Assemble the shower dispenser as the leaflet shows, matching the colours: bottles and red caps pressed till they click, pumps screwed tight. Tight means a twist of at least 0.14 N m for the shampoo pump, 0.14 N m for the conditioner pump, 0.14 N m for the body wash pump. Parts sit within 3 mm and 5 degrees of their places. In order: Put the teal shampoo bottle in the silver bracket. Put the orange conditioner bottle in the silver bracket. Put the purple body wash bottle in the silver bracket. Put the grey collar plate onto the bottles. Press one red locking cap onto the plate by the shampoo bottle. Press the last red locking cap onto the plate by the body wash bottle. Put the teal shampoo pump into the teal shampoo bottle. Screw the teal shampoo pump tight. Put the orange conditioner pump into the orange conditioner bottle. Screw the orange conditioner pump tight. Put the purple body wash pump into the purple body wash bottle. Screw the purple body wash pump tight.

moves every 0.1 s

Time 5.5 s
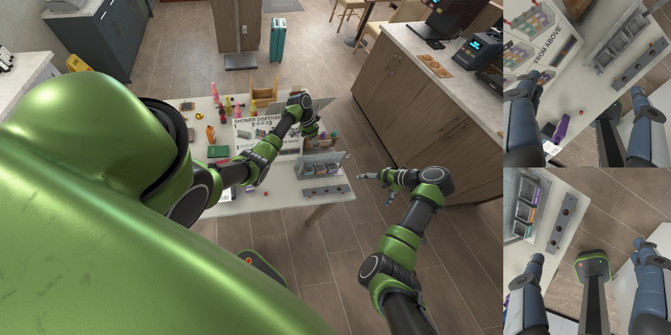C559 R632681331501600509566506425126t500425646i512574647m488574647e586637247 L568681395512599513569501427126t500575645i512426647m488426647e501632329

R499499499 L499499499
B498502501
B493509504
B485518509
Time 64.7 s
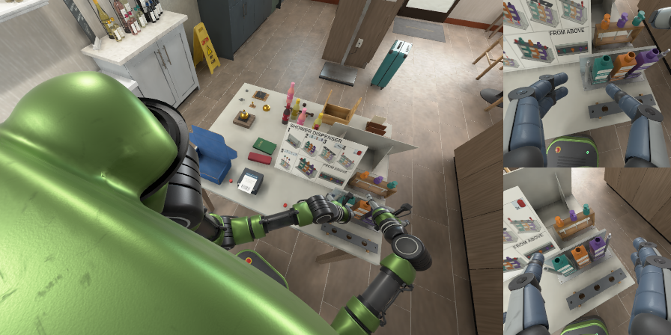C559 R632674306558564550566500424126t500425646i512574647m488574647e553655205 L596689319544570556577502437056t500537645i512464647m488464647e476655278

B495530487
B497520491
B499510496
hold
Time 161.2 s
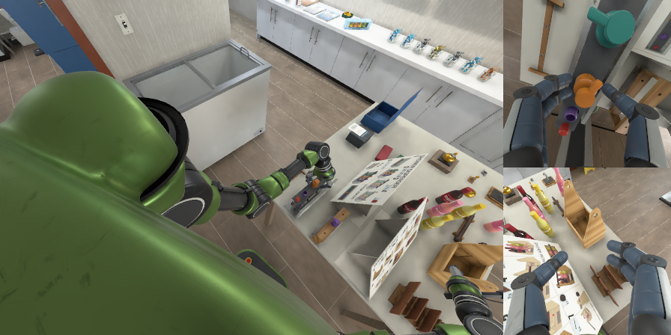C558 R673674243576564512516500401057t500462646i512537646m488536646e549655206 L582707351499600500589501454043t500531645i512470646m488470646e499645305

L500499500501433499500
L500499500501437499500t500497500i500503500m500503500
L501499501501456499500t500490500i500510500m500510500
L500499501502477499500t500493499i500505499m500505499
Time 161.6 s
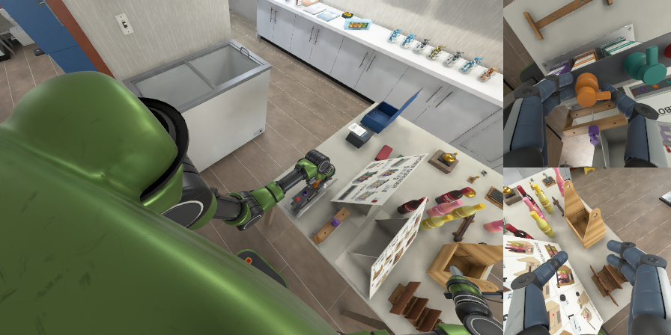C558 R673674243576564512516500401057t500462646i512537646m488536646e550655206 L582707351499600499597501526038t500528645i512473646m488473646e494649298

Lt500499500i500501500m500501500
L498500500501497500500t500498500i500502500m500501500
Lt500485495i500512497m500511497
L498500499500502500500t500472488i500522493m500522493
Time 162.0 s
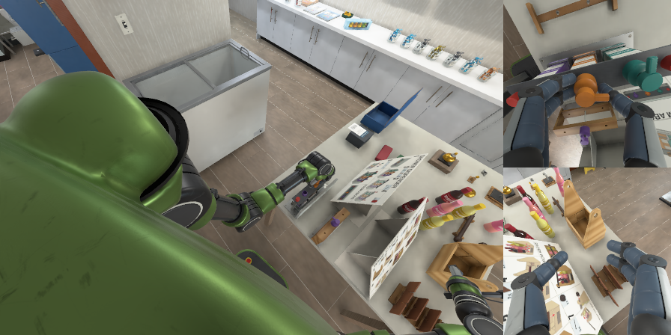C558 R673674243576564512516500401057t500462646i512537646m488536646e549655206 L582707352500600500594500533028t500522645i512477646m488478646e494649297

L499499499500520500500t500469484i500526490m500525490
L498499499500541500500t500474487i500523491m500520492
L498498499500558499500t500476489i500522492m500519493
L498498499500566499500t500477490i500521492m500518494
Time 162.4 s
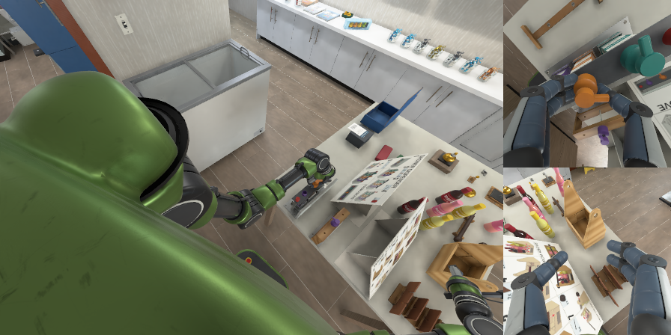C558 R673674243575564512516500401057t500462646i512537646m488536646e549655206 L581708351498600500600502495023t500519643i512479646m488481645e495648300

L499498499499568498500t500478491i500520493m500517494
L499498500499569498500
L499498500499569498500t500479491i500519493m500516494
L500498500499569499500t500480492
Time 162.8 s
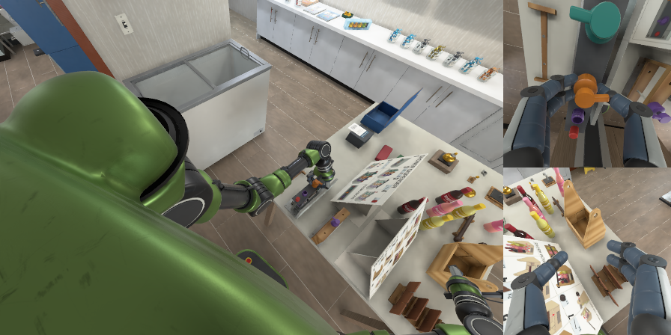C558 R673674243576564512516500401057t500462646i512537646m488536646e549655206 L581708351499600502565502424023t500520643i512479646m488481645e504642309

L500498500498569499500m500516495
L500498500498569500500i500518494
L500498500498569500500m500515495
L500498500498568500500t500483494i500515495m500513496
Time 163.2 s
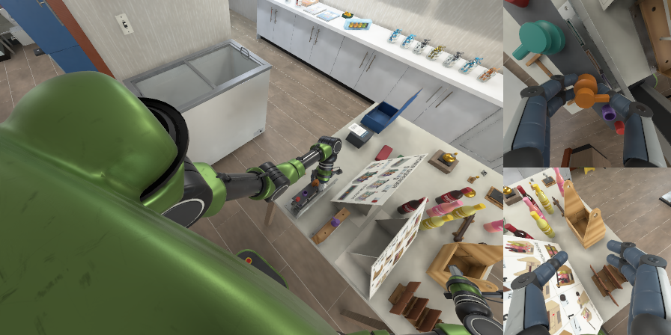C558 R673674243576564512516500401057t500462646i512537646m488536646e550655206 L581708351500600502488502401023t500520644i512479646m488481645e517631317

L500498499498551500500t500493498i500506499m500506499
Lt500501500i500499500m500499500
L501498498499510500500t500501500i500498500m500498500
L501498498499503500500t500502500i500497500m500497500
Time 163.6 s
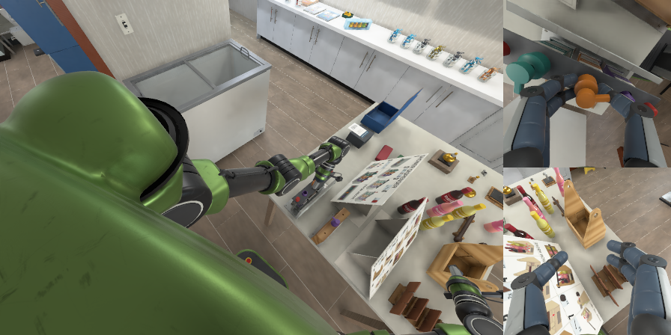C558 R673674243576564512516500401057t500462646i512537646m488536646e549655206 L581708351500600501447501415027t500523644i512478646m488479646e523625318

Lt500503500i500496500m500496500
L500498499499499500500t500507500i500494500m500493500
L499498499500482500500t500508501m500493501
L498499499500460500500t500506501i500496501
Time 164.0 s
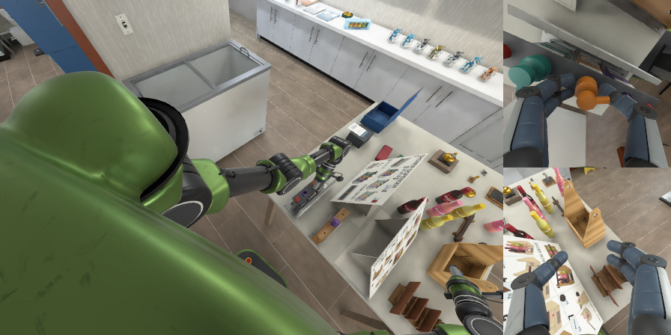C558 R673674243575564512516500401057t500462646i512537646m488536646e549655206 L582708351500600500450500413039t500528644i512473646m488473646e523624319

L498499499500442500500t500503501
L498499500500434500500t500498500i500502500m500502500
L498499499499432499500t500496499m500504499
L498499499499432499500t500499500i500502500m500502500
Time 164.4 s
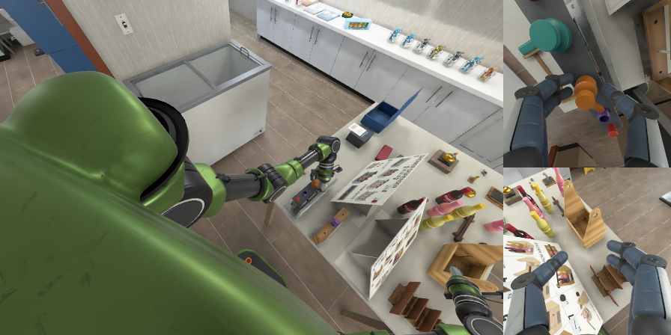C559 R673674243576564512516500401057t500462646i512537646m488536646e549655206 L582708351499600501522501402040t500529645i512472646m488472646e512635315

L499499499500432499500t500496499i500504499m500504499
L499499499500432499500t500488497i500510498m500509498
L499499499500432499500t500499500i500501500m500501500
L499500500501432499500t500495499i500505499m500505499
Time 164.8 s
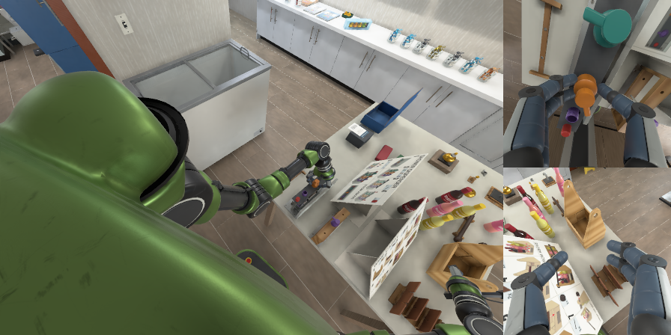C558 R673674243576564512516500401057t500462646i512537646m488536646e549655206 L582708351499600500587501450027t500522643i512478645m488478645e500645306

L499500500501433499500t500504502i500497501m500497501
L499499500501435499500m500499501
L500499500501451499500t500501501i500500501m500499501
L501499500502472499500t500486496i500511497m500511497
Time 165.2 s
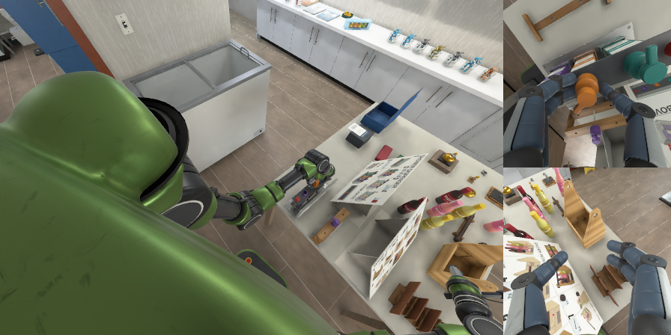C558 R673674243576564512516500401057t500462646i512537646m488536646e550655206 L582708351499600499597501524032t500525645i512476646m488476646e494649298

Lt500500501i500500501m500500501
L499500500501498500500t500499500i500501500m500501500
L498499500500515500500t500490497i500511497m500507498
L498500499500537500500t500482493i500516495m500514495
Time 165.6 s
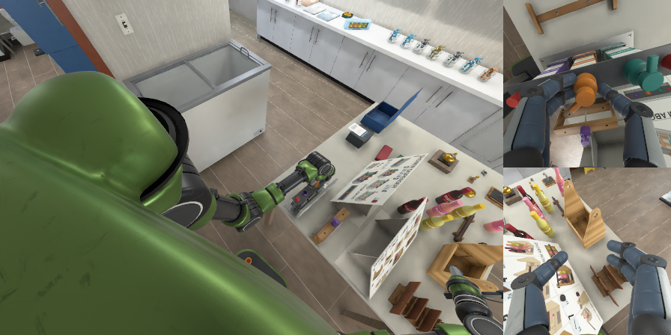C558 R673674243576564512516500401057t500462646i512537646m488536646e550655206 L582708351500600500596500529026t500522645i512478646m488479646e494649297

L498500499500555500500t500489496i500510497m500508498
L499499499500565500500t500488496i500511497m500507498
L499499500500568499500t500487496i500512497m500508498
L500499500499569499500t500485495i500513496m500510497
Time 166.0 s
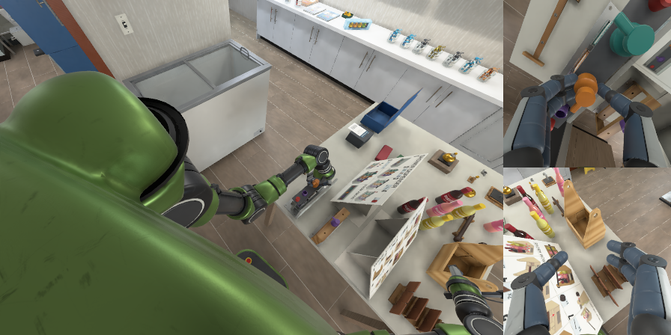C558 R673674243576564512516500401057t500462646i512537646m488536646e550655206 L582708351499600501591502460024t500521644i512479646m488481646e499646304

L500499500499569499500t500484494i500515495
L500499500499569499500t500483494i500516495m500512496
L500499500499569500500
L500499500499569500500t500484494
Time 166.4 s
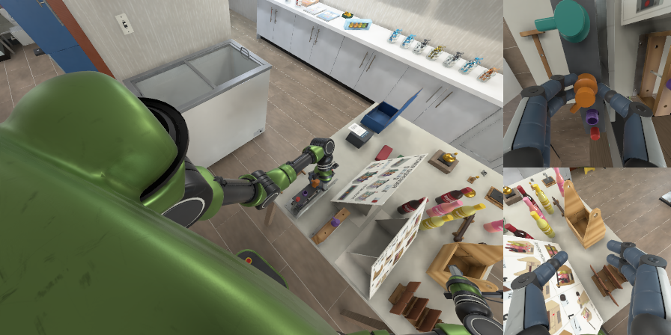C558 R673674243576564512516500401057t500462646i512537646m488536646e550655206 L582708351500600501532501405023t500520644i512479646m488481646e510637313

L501499500499569500500i500515495m500511496
L501499500499569500500
L501499499499555501500t500485495i500514496m500510497
L501498498499532501500i500513496
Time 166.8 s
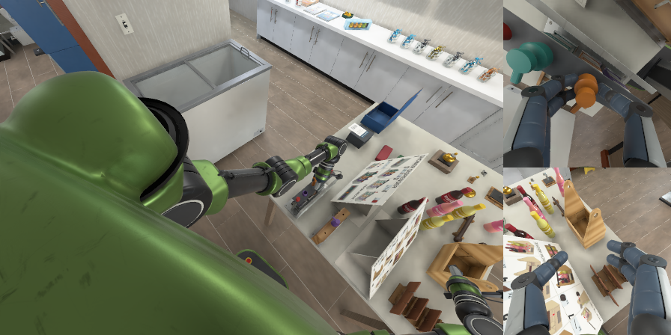C558 R673674243576564512516500401057t500462646i512537646m488536646e550655206 L581708352501600500455501411024t500521644i512479646m488482645e522626319

Lt500484494i500514496m500510497
hold
hold
L499499499500500500500
hold
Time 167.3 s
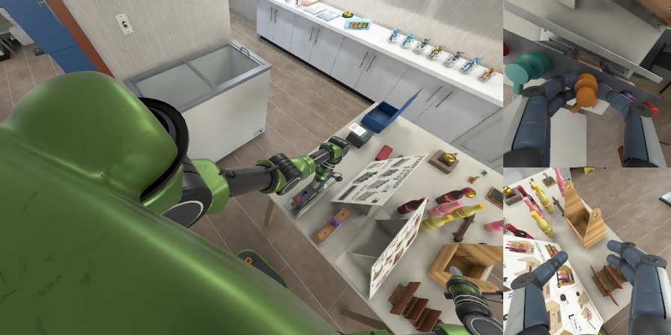C559 R673674243576564512516500401057t500462646i512537646m488536646e550655206 L581708351500600500446500416024t500521644i512479646m488481645e524624318

hold
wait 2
L499499499
hold
hold
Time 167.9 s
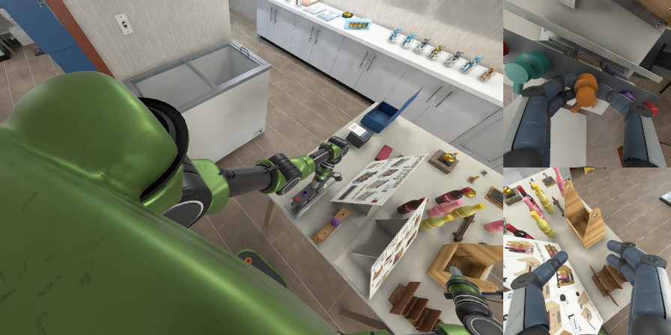C558 R673674243576564512516500401057t500462646i512537646m488536646e549655206 L581708352500600500446500416024t500521644i512479646m488481645e523624319

hold
L499499499
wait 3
L500499498t500488496i500510497m500507498
L501499498t500496499i500504499m500503499
L501499498500501500500t500501500i500499500m500499500
L501499498500497500500t500502500i500498500m500498500
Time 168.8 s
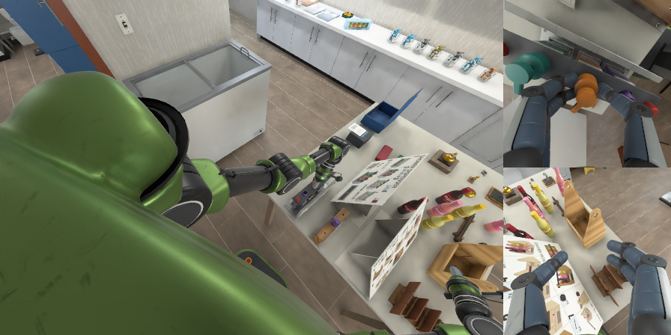C558 R673674243576564512516500401057t500462646i512537646m488536646e550655206 L581708351500600500446500416026t500523645i512478646m488480646e524624319

L501499498500478500500t500503500i500497500m500497500
L501499498500456500500t500503500i500496500m500496500
L499499499500440500500i500497500
L498499499500434499500t500501500
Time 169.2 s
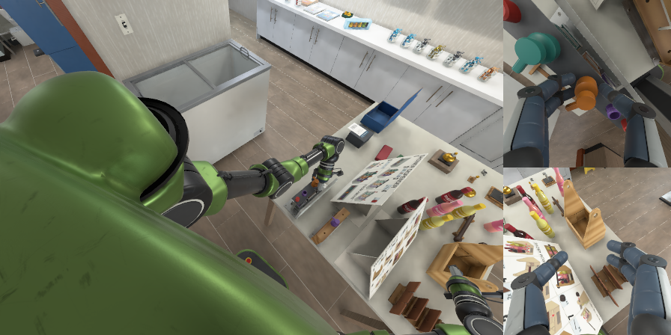C558 R672674243575565512516500401057t500462646i512537646m488536646e549655206 L581708351499600501495501400033t500526645i512475647m488476646e517629318

L498499499500432499500i500499500m500498500
L498499499500432499500i500499500
L499499499500432499500t500501500
L499499499500432499500t500502501i500499500m500498501
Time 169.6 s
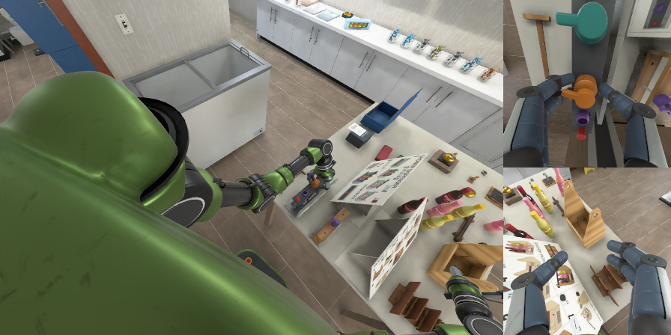C558 R673674243576564512516500401057t500462646i512537646m488536646e549655206 L582708351499600500570501429035t500526645i512474647m488475646e505641310

L499500500500432499500
L499500500500432499500t500501501i500501500
L499499500501433499500t500496499i500503499m500503499
L499499500501437499500t500496500i500503500m500504500
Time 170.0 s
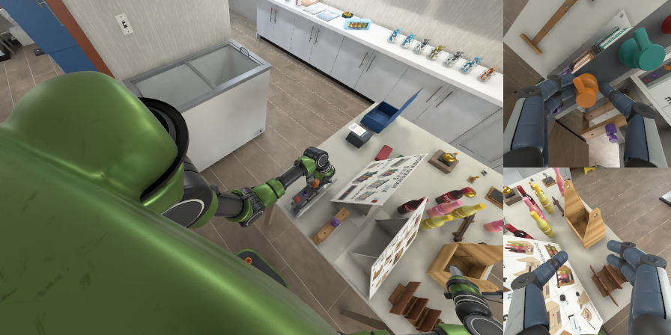C558 R673674243576564512516500401057t500462646i512537646m488536646e549655206 L582708351499600499600501503034t500526645i512475646m488475646e496648301

L500499500502455499500t500495500i500505500m500505500
L500499500502476499500t500496500m500504500
Lt500499500i500501500m500501500
L499500500501501500500t500492497i500506498m500506498
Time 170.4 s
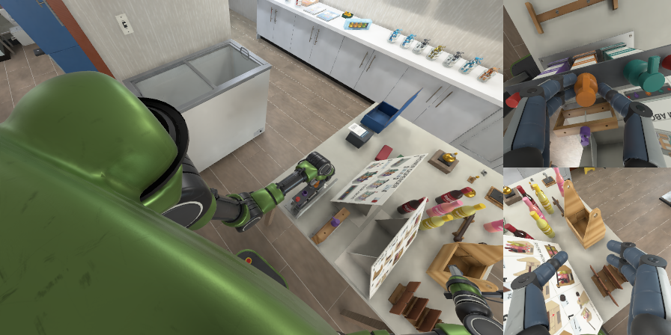C558 R673674243576564512516500401057t500462646i512537646m488536646e549655206 L582708352500600500595500532028t500523645i512477647m488478646e494649297

L498500500500519500500t500487495i500510497m500510497
L498500499500540500500t500491497i500508498m500507498
L498499499500557500500t500490497i500510498m500507498
L499499500500566500500t500488496i500510497m500508498
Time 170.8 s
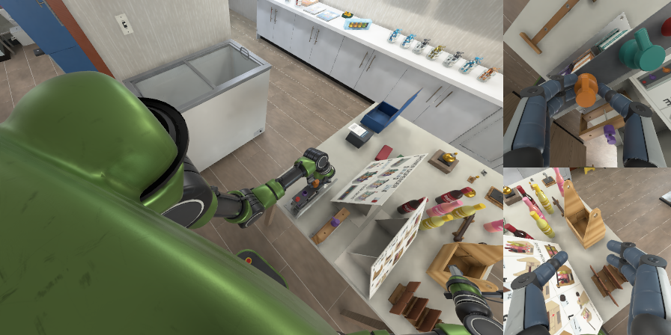C558 R673674243576564512516500401057t500462646i512537646m488536646e549655206 L582708351499600501599501485025t500521644i512478646m488480646e495648300

L499499500499568499500t500486495i500512496m500509497
L499499500499569499500t500485495i500513496m500510497
L499499500499569499500t500484494i500514495m500512496
L500499500499569500500
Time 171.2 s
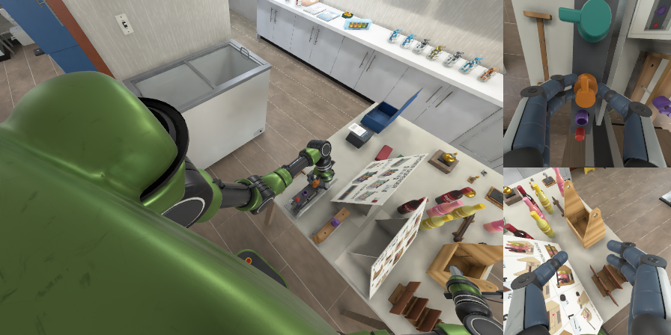C558 R673674243576564512516500401057t500462646i512537646m488536646e550655206 L582708351500600501556501417024t500520644i512479646m488480646e504642309

L500499500499569500500
L500499500499569500500i500513496
L500499500499569500500
L500499500499567501500t500487495i500511497m500510497
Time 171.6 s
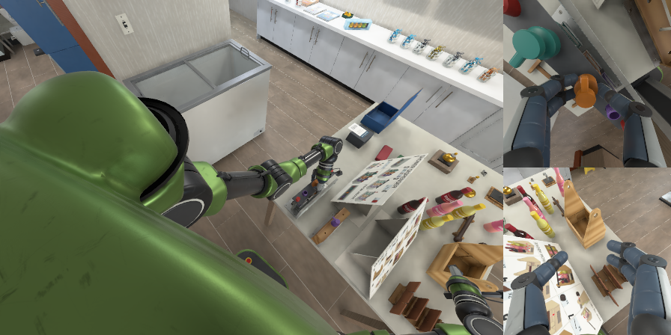C558 R673674243576564512516500401057t500462646i512537646m488536646e550655206 L581708352501600501477501403024t500520644i512479646m488481646e517631317

L500498499499550501500t500494498i500505499m500504499
Lt500501500i500499500m500499500
L500498498500510500500t500502500i500498500m500498500
L500499498500502500500t500502500i500497500m500497500
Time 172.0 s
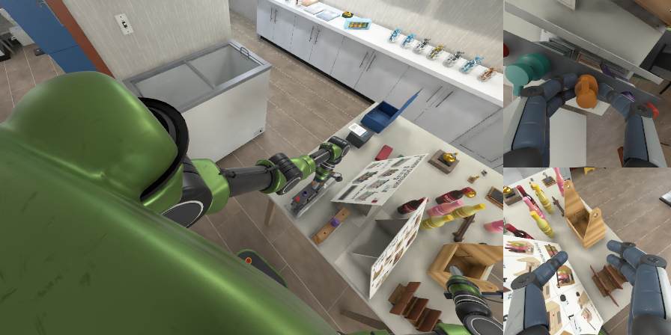C559 R673674243576564512516500401057t500462646i512537646m488536646e549655206 L581708351501600500446500416028t500523645i512478646m488479646e523624319

L500499498500483500500t500503500i500495500m500496500
L499499499500460500500t500507500i500494500m500492500
L498499500500441500500t500508500i500494500m500492500
L498499500500434500500t500505501m500495501
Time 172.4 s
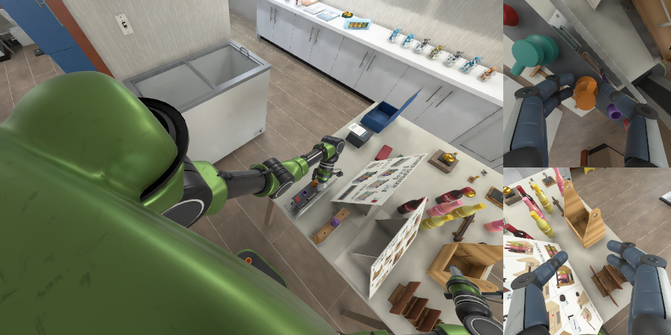C558 R672674243575564512516500401057t500462646i512537646m488536646e549655206 L581708351500600501491501400041t500530645i512472646m488471646e518629318

L498499499500432500500
L498499499500432499500
L499499499500432499500
L499499499500432499500
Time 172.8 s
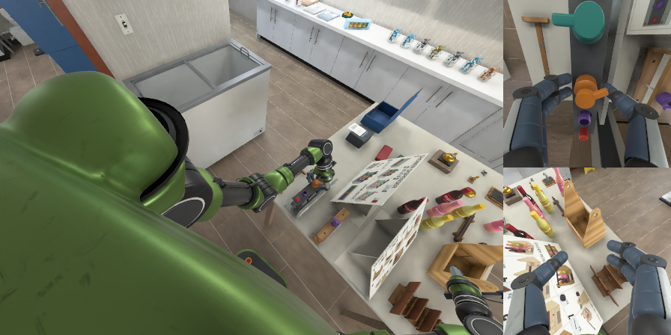C558 R673674243576564512516500401057t500462646i512537646m488536646e549655206 L582708351499600501567501426044t500531646i512470646m488470647e506641310

L499499499500432499500
L499499500500432499500t500497500i500502501m500503500
L499499500501433499500t500495500i500504501m500505500
L499499500501435499500t500495500i500506500m500505500
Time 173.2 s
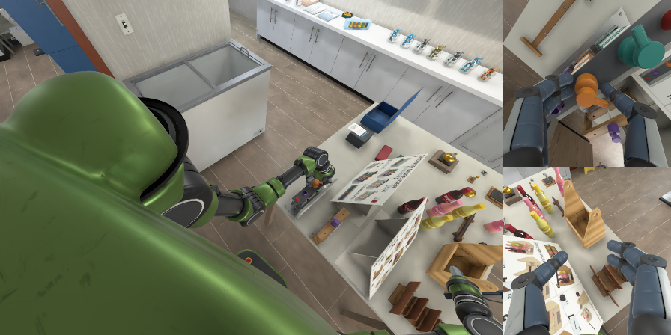C558 R673674243576564512516500401057t500462646i512537646m488536646e549655206 L581708351499600499600501499038t500528646i512472647m488473647e496647301

L500500500502451499500t500495500m500505500
L500499500502472499500t500495500i500506500m500505500
Lt500495500i500505500m500505500
L499500500501498500500t500498500i500501500m500502500
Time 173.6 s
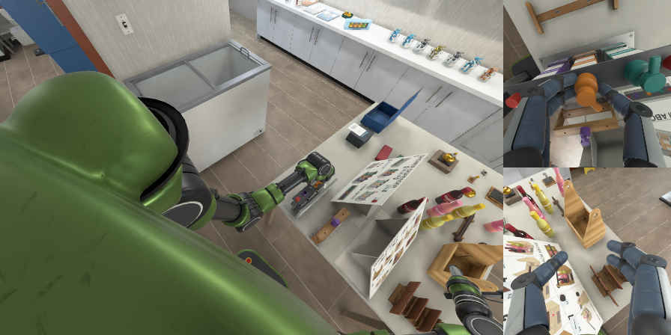C558 R673674243576564512516500401057t500462646i512537646m488536646e549655206 L582708352500600500595500532028t500523646i512478647m488479647e494649297

L499500500500516500500t500492497i500506498m500506498
L498500500500537500500t500488495i500509497m500509497
L498500500500555500500t500489496m500508497
L499499499500564499500t500489497i500509498m500507498
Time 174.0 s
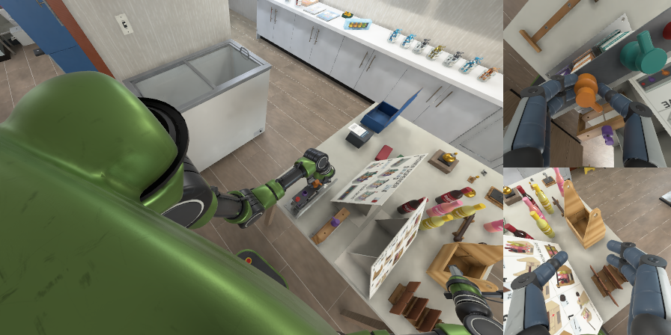C558 R673674243575564512516500401057t500462646i512537646m488536646e549655206 L582708351499600500599501489024t500521645i512479646m488481646e495648300

L499499500500568499500t500488496i500510497m500508498
L499499500499569499500t500486495i500512497m500510497
L499499500499569499500
L499499500499569500500i500511497
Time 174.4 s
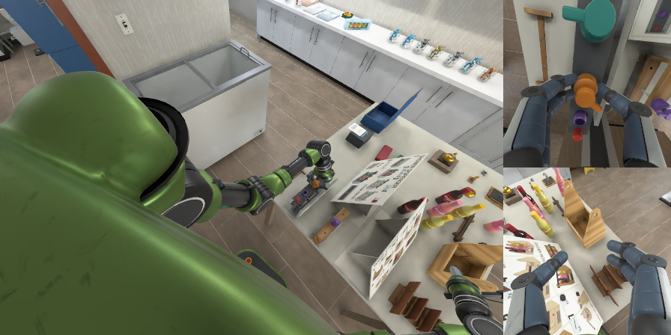C558 R673674243576564512516500401057t500462646i512537646m488536646e550655206 L582709351500600501559501420024t500520645i512479646m488481646e504642309

L500499500499569500500t500487496m500509497
L500499500499569500500
L500499500499569500500
L500499500499568501500
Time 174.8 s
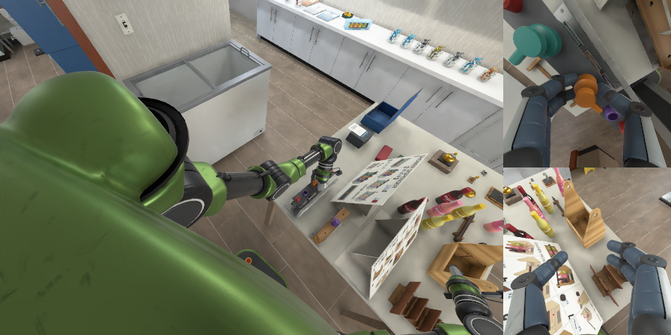C558 R673674243576564512516500401057t500462646i512537646m488536646e550655206 L581709352501600501481501402024t500521645i512479646m488481646e516631317

L500498499499554501500t500488496i500509497m500508498
L500498498499532501500
Lm500507498
L500498498500504500500t500489496
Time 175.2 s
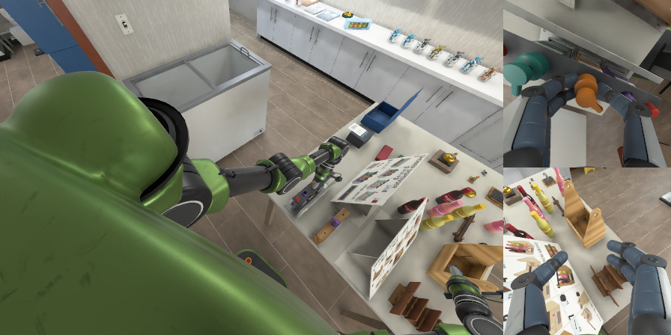C559 R673674243576564512516500401057t500462646i512537646m488536646e549655206 L581709351500600500446500416024t500521645i512479646m488481646e524624319

hold
hold
L499499499
hold
hold
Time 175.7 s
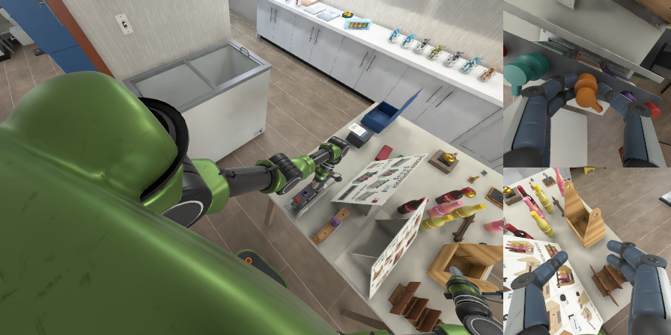C559 R673674243576564512516500401057t500462646i512537646m488536646e549655206 L581709351500600500446500416024t500521645i512479646m488481646e524624319

hold
hold
L501499498t500494498i500505499m500504499
Lt500499500i500501500m500501500
Lt500501500i500499500m500499500
